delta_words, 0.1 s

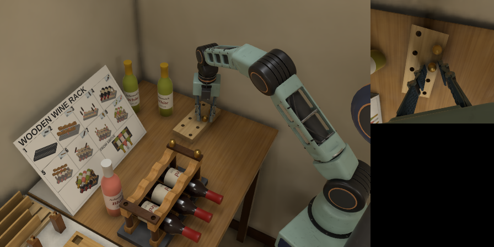R 80 1019 1066, 0 100 0, 100 0 -9, 34. Base. Camera 1070, 0 71 71, 100 0 0

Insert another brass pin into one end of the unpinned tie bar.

R tipaway 0 close 19 B500500500
